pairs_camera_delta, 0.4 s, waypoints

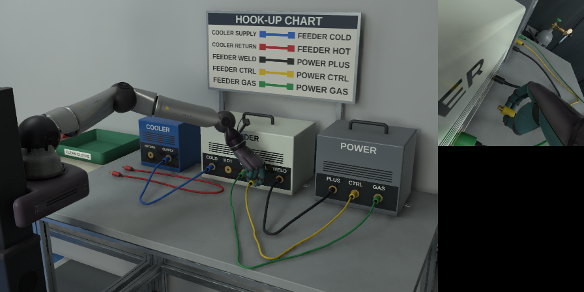R 121 121 1762, 0 86 51, 83 29 -48, 14, tips 15 31 124, 23 60 125, 6 60 125, -10 43 56, -22 41 51. Base. Camera 1547, -2 -95 -31

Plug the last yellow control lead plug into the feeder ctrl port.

position x=+19 y=-10 z=+32 rotation rx=-0.5 ry=-0.2 rz=+0.5 grip=-14 thumb thumb_x=+2 thumb_y=+16 thumb_z=-5 index index_x=-1 index_y=-8 index_z=-3 middle middle_x=-1 middle_y=-8 middle_z=-3 ring ring_x=+0 ring_y=+0 ring_z=+0 little little_x=+0 little_y=+0 little_z=+0 | base forward=+0 left=+0 turn_left=+0.0
